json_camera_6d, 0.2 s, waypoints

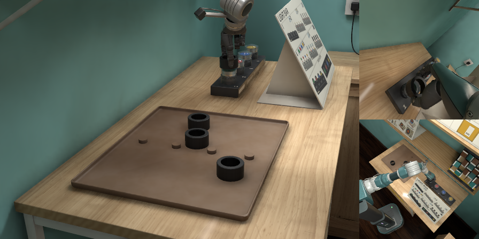R 154 -188 1408, 8 90 44, -2 -44 90, 51, tips 13 14 124, 24 80 125, 7 80 125, -10 43 56, -22 42 51. Base. Camera 494, -3 -92 -39
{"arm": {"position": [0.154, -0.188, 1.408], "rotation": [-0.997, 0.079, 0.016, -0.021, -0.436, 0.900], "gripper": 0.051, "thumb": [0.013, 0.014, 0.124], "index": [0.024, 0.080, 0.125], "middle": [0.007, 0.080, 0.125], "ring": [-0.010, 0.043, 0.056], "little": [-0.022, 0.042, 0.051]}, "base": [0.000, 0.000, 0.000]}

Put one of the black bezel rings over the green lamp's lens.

{"arm": {"position": [0.148, -0.181, 1.407], "rotation": [-0.987, 0.147, 0.062, -0.022, -0.510, 0.860], "gripper": 0.036, "thumb": [0.015, 0.036, 0.120], "index": [0.023, 0.068, 0.124], "middle": [0.006, 0.068, 0.123], "ring": [-0.011, 0.042, 0.056], "little": [-0.022, 0.042, 0.051]}, "base": [0.000, 0.000, 0.000]}
